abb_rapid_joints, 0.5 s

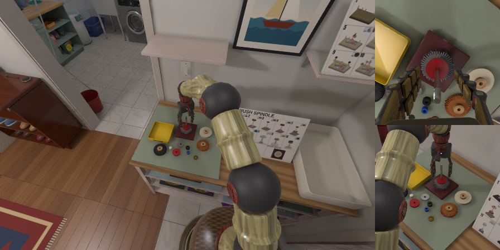R joints -19 37 25 67 0 51 -4, 698 229 953, -1 -1 -100, 40 -92 0, 67. Torso joints 286. Camera 55 198 1769, 60 2 -80, 4 -100 0
MoveAbsJ [-19.0,37.5,24.6,66.8,-0.3,51.4,-4.2], vmax, fine, tool0;
g_MoveTo 67.2;
Set_torso [285.7];

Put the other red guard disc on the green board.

MoveAbsJ [-18.9,39.5,26.0,66.5,0.0,47.6,-4.5], vmax, fine, tool0;
